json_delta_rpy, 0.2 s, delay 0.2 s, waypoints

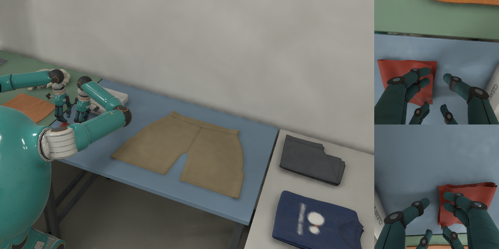R 517 -31 846, -4 10 -99, -100 -4 3, 27, tips 0 -22 145, 12 21 146, -12 21 146. L 515 68 846, 0 -12 -99, 100 1 -1, 25, tips 0 22 145, 12 -21 147, -12 -20 146. Base. Camera -862 -976 2093, 77 22 -60, 34 -94 9

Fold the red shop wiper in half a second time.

{"right": {"position": {"x": -2.4, "y": -1.0, "z": -5.6}, "rotation": {"roll": -1.3, "pitch": -8.9, "yaw": 0.1}, "thumb": {"thumb_x": 0.0, "thumb_y": -0.7, "thumb_z": -0.2}, "index": {"index_x": 0.0, "index_y": 0.2, "index_z": 0.0}, "middle": {"middle_x": 0.0, "middle_y": 0.6, "middle_z": 0.0}}, "left": {"position": {"x": -2.7, "y": -0.2, "z": -7.1}, "rotation": {"roll": 2.8, "pitch": -7.1, "yaw": -0.2}, "thumb": {"thumb_x": 0.0, "thumb_y": 0.7, "thumb_z": 0.5}, "index": {"index_x": 0.0, "index_y": -0.3, "index_z": 0.1}, "middle": {"middle_x": 0.0, "middle_y": 0.1, "middle_z": 0.0}}, "base": {"forward": 0.1, "left": 0.0, "turn_left": 0.0}}
